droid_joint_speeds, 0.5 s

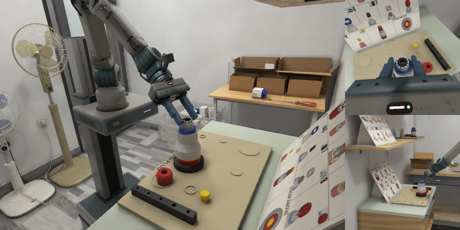R joints 47 26 41 118 49 -17 121, 646 -134 166, 76 -16 -63, -21 -98 0, 43. Torso joints 534. Camera 980 -553 394, -63 68 -38, 75 66 -6

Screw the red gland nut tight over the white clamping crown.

[-0.35, -0.20, -0.43, -0.08, 0.48, 0.22, -0.42, 0.61, 0.000]
